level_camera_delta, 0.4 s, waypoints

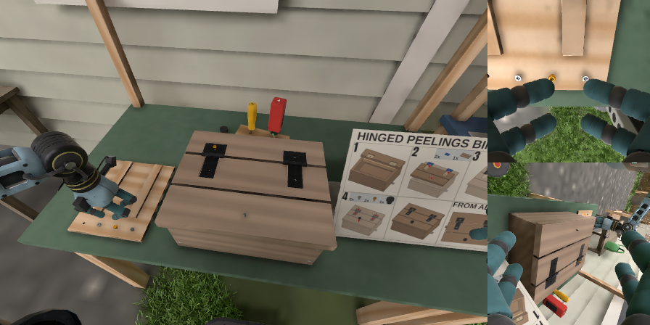R 317 261 101, -82 57 3, -56 -82 -12, 99, tips 19 -58 131, 19 58 131, -19 58 131, -19 -58 131. L -335 508 268, 1 100 0, 99 -1 -14, 22, tips 19 19 109, 19 -19 109, -19 -19 109, -19 19 109. Base. Head 8 49. Camera 581, 0 76 65, 100 0 0

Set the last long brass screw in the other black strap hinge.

R500500500500500500501t500500500i500499500m500500500r500499500 L468545470500500500499t500500500i500500500m500500500r500500500 B500500500
